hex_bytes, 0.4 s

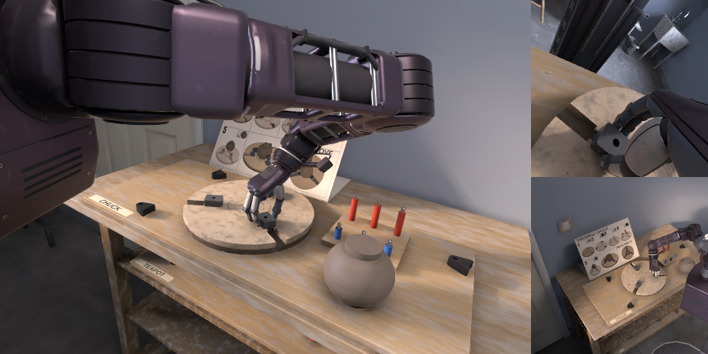R 16 348 585, 0 100 -2, -88 -1 -48, 26, tips 12 19 104, 19 57 105, 5 57 105, -9 36 47, -18 35 43. Base. Camera 1239, 2 40 92, 100 -5 0

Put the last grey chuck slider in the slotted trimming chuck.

7FE7FD8058008008007CB80477680D8088908088068838097FC7EF81C8027ED81A800800800
